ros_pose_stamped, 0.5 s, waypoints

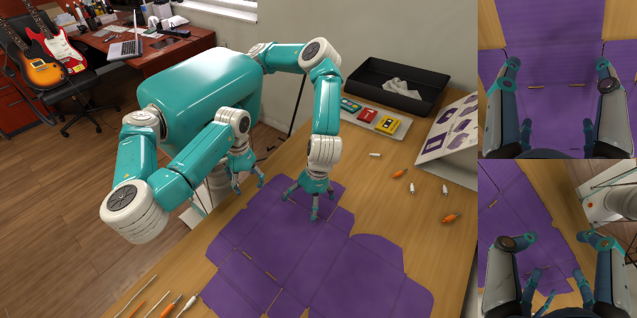R 339 -142 109, 15 0 -99, -28 96 -4, 76, tips 0 -45 123, 45 0 123, 0 45 123, -45 0 123. L 500 -35 54, -2 -1 -100, 73 68 -2, 126, tips 0 73 123, 73 0 123, 0 -73 123, -73 0 123. Base. Camera 642 -446 672, -50 47 -73, 73 68 -6
right_pose: {position: {x: 0.3392, y: -0.1418, z: 0.1090}, orientation: {x: -0.142, y: 0.987, z: -0.011, w: 0.072}}
right_gripper: {position: 0.0760}
right_thumb: {thumb_x: 0.0000, thumb_y: -0.0448, thumb_z: 0.1230}
right_index: {index_x: 0.0446, index_y: 0.0000, index_z: 0.1231}
right_middle: {middle_x: 0.0000, middle_y: 0.0446, middle_z: 0.1231}
right_ring: {ring_x: -0.0446, ring_y: 0.0000, ring_z: 0.1231}
left_pose: {position: {x: 0.4999, y: -0.0353, z: 0.0541}, orientation: {x: -0.399, y: -0.917, z: 0.010, w: 0.008}}
left_gripper: {position: 0.1261}
left_thumb: {thumb_x: 0.0000, thumb_y: 0.0727, thumb_z: 0.1231}
left_index: {index_x: 0.0728, index_y: 0.0000, index_z: 0.1231}
left_middle: {middle_x: 0.0000, middle_y: -0.0728, middle_z: 0.1231}
left_ring: {ring_x: -0.0728, ring_y: 0.0000, ring_z: 0.1231}
base: {forward: 0.0000, left: 0.0000, turn_left: 0.000}

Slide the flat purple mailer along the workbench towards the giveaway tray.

right_pose: {position: {x: 0.3392, y: -0.1417, z: 0.1091}, orientation: {x: -0.142, y: 0.987, z: -0.011, w: 0.072}}
right_gripper: {position: 0.0761}
right_thumb: {thumb_x: 0.0000, thumb_y: -0.0444, thumb_z: 0.1226}
right_index: {index_x: 0.0443, index_y: 0.0000, index_z: 0.1232}
right_middle: {middle_x: 0.0000, middle_y: 0.0443, middle_z: 0.1231}
right_ring: {ring_x: -0.0443, ring_y: 0.0000, ring_z: 0.1232}
left_pose: {position: {x: 0.5043, y: -0.0431, z: 0.0502}, orientation: {x: -0.377, y: -0.926, z: 0.010, w: 0.006}}
